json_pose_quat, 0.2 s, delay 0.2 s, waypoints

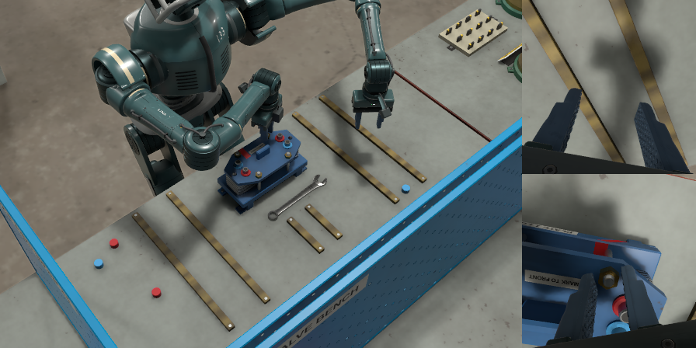R 264 103 951, 0 0 -100, -41 91 0, 25. L 438 347 962, 0 0 -100, -62 -78 0, 52. Base. Camera 1197 -698 2364, -47 39 -80, 64 77 0
{"right": {"position": [0.264, 0.103, 0.951], "rotation": [0.000, 0.209, -0.978, -0.002], "gripper": 0.025}, "left": {"position": [0.438, 0.347, 0.962], "rotation": [0.001, -0.944, 0.331, -0.001], "gripper": 0.052}, "base": [0.000, 0.000, 0.000]}

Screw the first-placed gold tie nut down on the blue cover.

{"right": {"position": [0.264, 0.103, 0.949], "rotation": [-0.001, 0.492, -0.871, 0.000]}, "left": {"position": [0.438, 0.348, 0.962]}}
